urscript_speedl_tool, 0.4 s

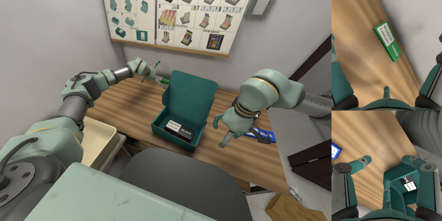R 242 411 223, 0 100 0, -100 0 5, 78, tips 0 -47 147, 41 23 147, -40 24 147. L -74 456 721, 29 69 66, 28 -72 63, 142, tips 0 108 127, 95 -55 129, -95 -55 129. Base. Head 18 49. Camera 532, 0 75 66, 100 0 0

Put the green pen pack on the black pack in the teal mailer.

speedl(in_tool([0.000, 0.000, 0.000, 0.00, 0.00, 0.00]), a=5) # right
rq_move(115) # right
set_thumb([0.000, 0.000, 0.000]) # right
set_index([0.000, 0.000, 0.000]) # right
set_middle([0.000, 0.000, 0.000]) # right
speedl(in_tool([-0.015, 0.100, 0.088, -0.70, -0.01, -0.01]), a=5) # left
rq_move(1) # left
set_thumb([0.000, 0.000, 0.000]) # left
set_index([0.000, 0.000, 0.000]) # left
set_middle([0.000, 0.000, 0.000]) # left
set_base([0.000, 0.000, 0.000])
set_head([0.00, 0.00])
